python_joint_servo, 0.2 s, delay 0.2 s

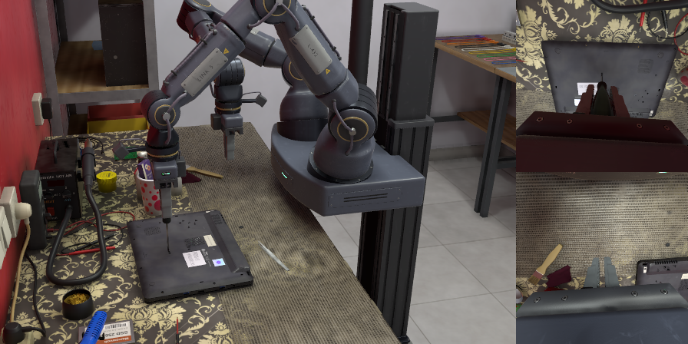R joints 15 59 65 126 -72 73 -87, 305 -37 123, 0 0 -100, -7 100 0, 8. L joints -19 41 -34 93 2 48 -9, 502 260 133, 0 0 -100, 0 -100 0, 26. Torso joints 498. Base. Camera 588 1452 747, -22 -89 -41, -97 23 1
right.servo_j([0.269, 1.025, 1.134, 2.193, -1.252, 1.279, -1.522])
right.gripper.move(0.008)
left.servo_j([-0.333, 0.708, -0.599, 1.628, 0.036, 0.844, -0.157])
left.gripper.move(0.026)
torso.move(0.498)
base.move(0.000, 0.000, 0.000)

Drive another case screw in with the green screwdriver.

right.gripper.move(0.009)
left.servo_j([-0.332, 0.712, -0.598, 1.633, 0.037, 0.836, -0.156])
left.gripper.move(0.000)
